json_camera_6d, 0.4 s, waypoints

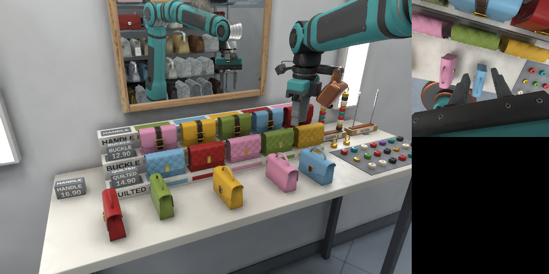R 270 -52 814, 1 91 40, 66 -31 69, 42. Base. Camera 436, -1 -92 -40
{"arm": {"position": [0.270, -0.052, 0.814], "rotation": [-0.754, -0.256, 0.605, 0.657, -0.312, 0.686], "gripper": 0.042}, "base": [0.000, 0.000, 0.000]}

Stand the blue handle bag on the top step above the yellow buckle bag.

{"arm": {"position": [0.314, 0.001, 0.766], "rotation": [-0.389, -0.362, 0.847, 0.921, -0.168, 0.351], "gripper": 0.042}, "base": [0.000, 0.000, 0.000]}
